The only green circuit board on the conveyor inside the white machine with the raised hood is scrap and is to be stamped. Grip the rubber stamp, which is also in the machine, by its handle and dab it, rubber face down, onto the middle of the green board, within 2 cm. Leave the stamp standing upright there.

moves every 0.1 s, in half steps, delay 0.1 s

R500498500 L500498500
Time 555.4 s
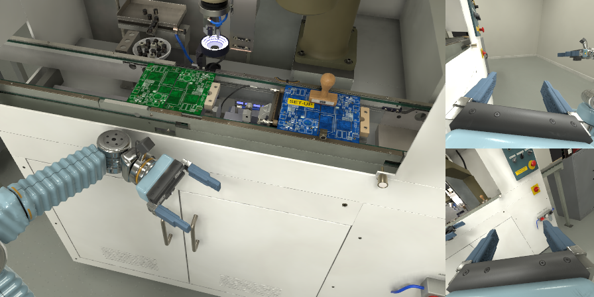C550 R534676246557507582578528444094e430689164 L493669357584507446445516418094e393660328

R500492500 L500492500
R500480500e500484500 L500480500e500482500
R500466500e501466498 L499464498e500466500
R498452499e500456500 L499452498e500456500
R498446499e499454504 L500446500e500456500
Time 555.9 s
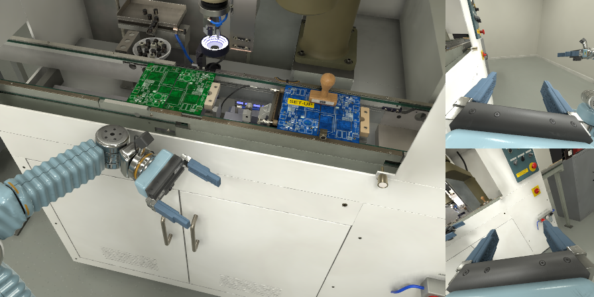C550 R534669246557507582578528444094e431683164 L493663357584507445445516418094e393654327

R501448498e499454504 L500448500e500456500
R501454498e499456502 L500454500e500458500
R500458500e500460500 L500458500e500460500
R500458500e500460500 L500458500e500460500
R500460500e501460498 L501460498e500460500
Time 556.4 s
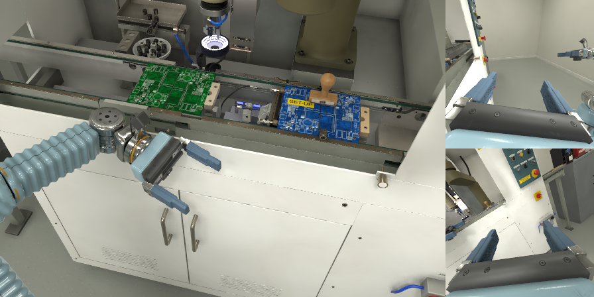C550 R534657246557507582578528444094e430672165 L493650358584507446445516418094e393643328

R501466498e502464494 L499466498e500458500
R499482498e500478494 L498482499e500472500
R498494499
hold
hold
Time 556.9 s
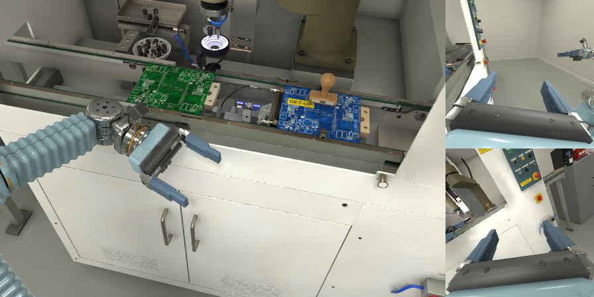C550 R534653246557507582578528444094e430667164 L492647357584507446445516418094e393637328

hold
L511484518499494502500
L526472539499488504500
L542462563496478507500
L550458576495470509500
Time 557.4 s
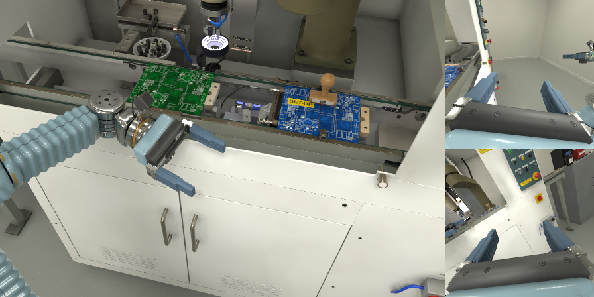C550 R534653246557507582578528444094e430667164 L498642365588509453452514413094e397637330

L555460581495464509500
L555468580495464509500
L555474573495462509500
L554480571496460507500
L553484566496460507500
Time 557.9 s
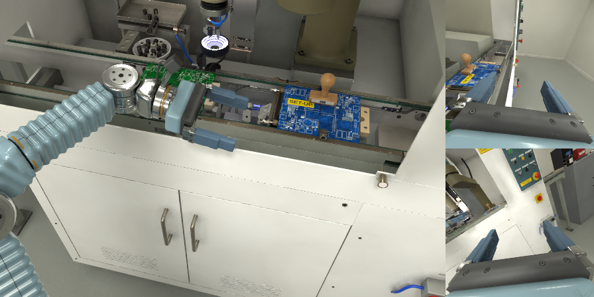C550 R534653246557507582578528444094e430667164 L512635385597516482481507402094e405637335

L554488564496462507500
L554492562496462505500
L555498561496460505500
L557502559496460505500
L562502557496460505500
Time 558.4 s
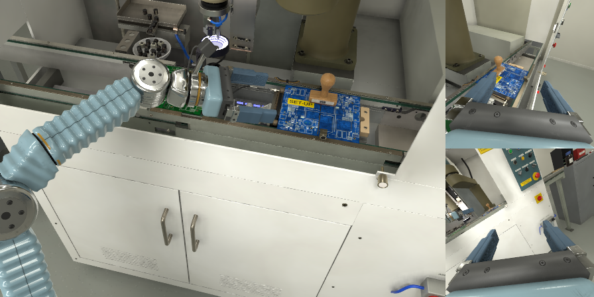C550 R534653246557507582578528444094e430667164 L528634402596522515515502401094e414637339

L565508555497462503500
L566510551498464501500
L560510543498472501500
L546506529498480501500
L523502515
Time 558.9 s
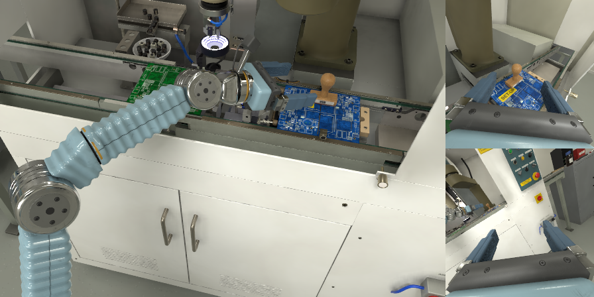C550 R534653246557507582578528444094e430667164 L544637414588526540541500409094e430640343

L507498504
R498496499
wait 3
L497496497
L497494497
hold
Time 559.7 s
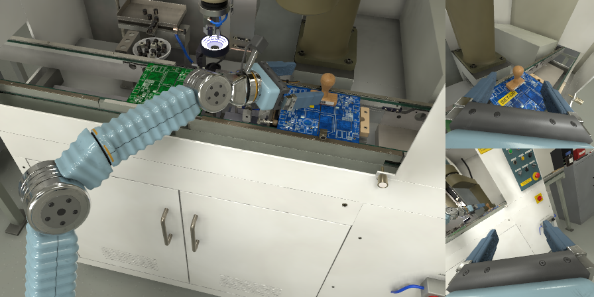C550 R534653246557507582578528444094e430667164 L545637415587526541543500410094e431640343

hold
hold
L517504512500498500496
L537512522500498500484
L555518531
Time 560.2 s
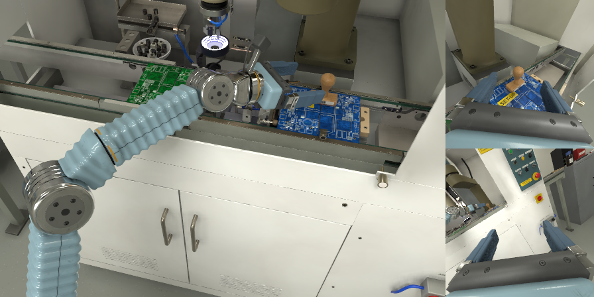C550 R534653246557507582578528444094e430667164 L549639417587526542543500410078e436641345

L561516533501500498488
L559518533
L551514526500500500488
L538508520
L526504512
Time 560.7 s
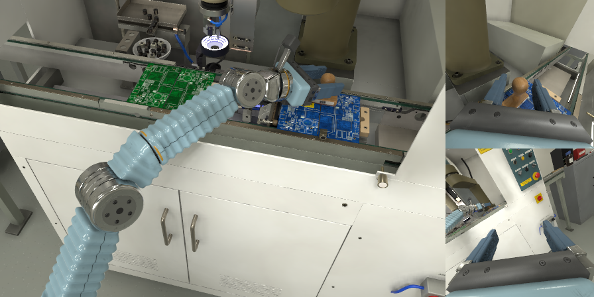C550 R534653246557507582578528444094e430667164 L563644425587526542543500410054e453651351

L511498505
hold
L498496499
L498498499501498498460
L498498499501498498460
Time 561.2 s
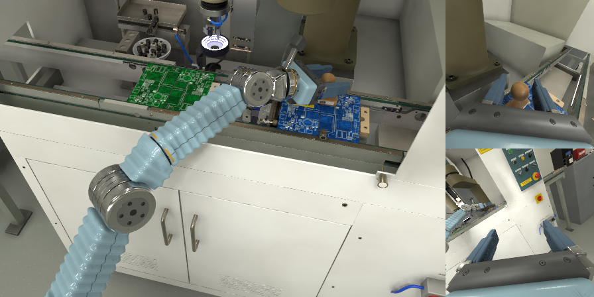C550 R534653246557507582578528444094e430667164 L565644425587526542544500410053e455653352

L498496499500500500460
L498496499500500500461
hold
L499496498
hold
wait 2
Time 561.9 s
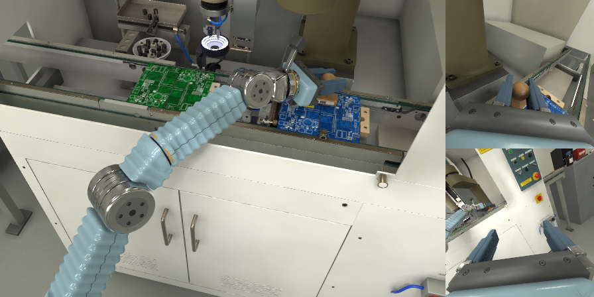C550 R534653246557507582578528444094e430667164 L565644425587525542544500410030e455653352

L496478499
L488460498
L468456496
L445460494502498501500
L419474492
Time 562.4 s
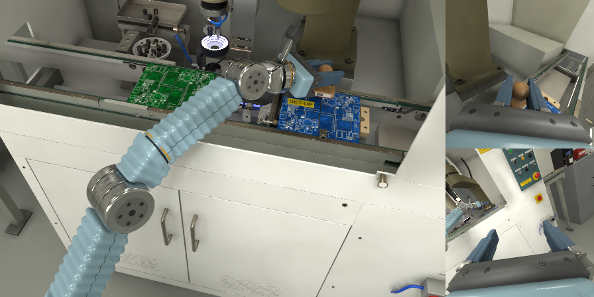C550 R534653246557507582578528444094e430667164 L559636425587525543545500411030e452650350

L400490491500496500500
L389498493498494499500
L384500496499494502500
L382500502499494502500
L386498505499492502500
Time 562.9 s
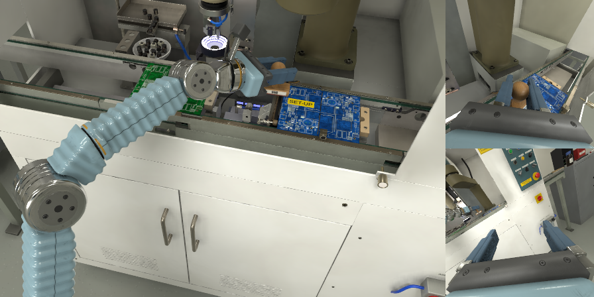C550 R534653246557507582578528444094e431667164 L530636424584525547549500413030e424639343

L388498510499492502500
L387498516500492500500
L387498522500494500500
L389498527498494499500
L390498531498494501500
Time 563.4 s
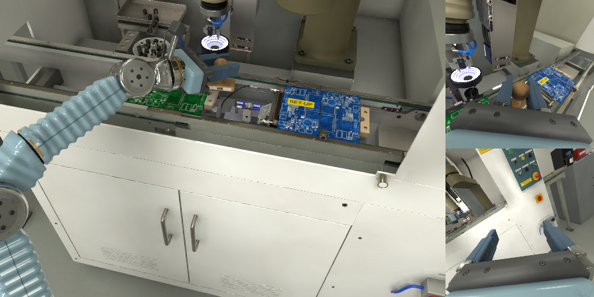C550 R534653246557507582578528444094e431667164 L500636429581525553555500416030e405637336

L394500533499494502500
L407508530
L425518525500498500500
L451524518500498500500
L474528509
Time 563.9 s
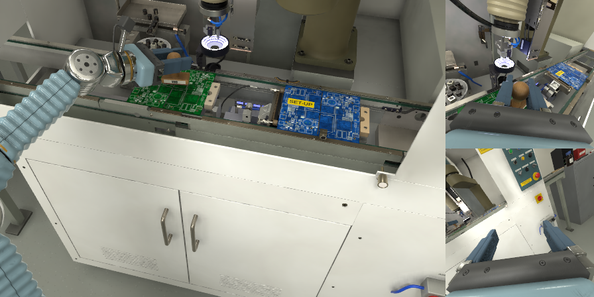C550 R534653246557507582578528444094e430667164 L478640437579526555557500418030e397638333

L491518501
L498504499
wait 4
L502496499
hold
hold
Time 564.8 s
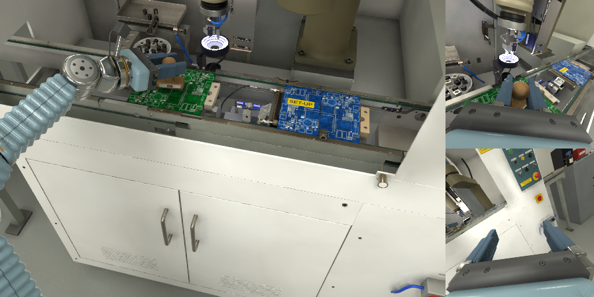C550 R534653246557507582578528444094e430667164 L477643437579526555557500418030e397638333

hold
L501498498
L501502498
L498502499
L498502499
L501502498
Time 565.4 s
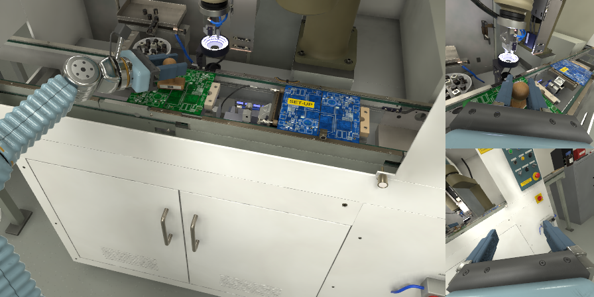C550 R534653246557507582578528444094e430667164 L477644437579526555557500418030e397638333

L501504498
L501504498
L500504500
L500498500500500500500
hold
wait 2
